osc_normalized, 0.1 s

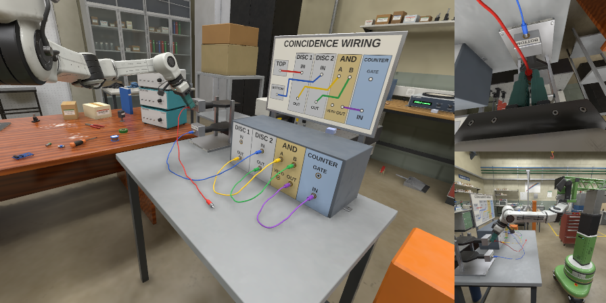R 1030 208 232, 51 -17 -84, 31 95 0, 11. Base. Camera 187 -531 457, 79 48 -39, 54 -84 5

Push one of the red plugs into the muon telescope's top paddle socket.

[-0.004, 0.002, 0.000, 0.000, 0.000, 0.000, 0.45, 0.000, 0.000, 0.000]
